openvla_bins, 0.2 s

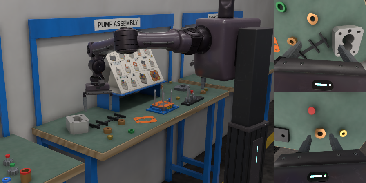R 447 -39 2263, 0 97 26, 34 -24 91, 52. L -190 80 1615, 0 97 25, -97 6 -24, 108. Base. Camera 1444, 1 -97 -26

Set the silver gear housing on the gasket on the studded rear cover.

128 128 128 128 128 128 121 94 134 121 128 112 124 251 128 128 128
